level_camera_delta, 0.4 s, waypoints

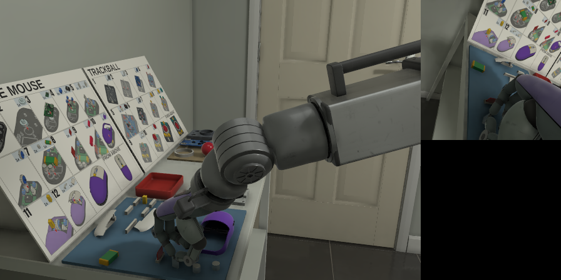R -50 354 524, 0 100 -1, -72 1 69, 0, tips 17 37 103, 19 57 103, 6 35 86, -9 31 77, -18 32 69. Base. Camera 371, 0 29 96, 100 -1 0

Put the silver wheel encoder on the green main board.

R499494501500500500501t501504498i501496498m500497493r500499494l502498493 B500500500
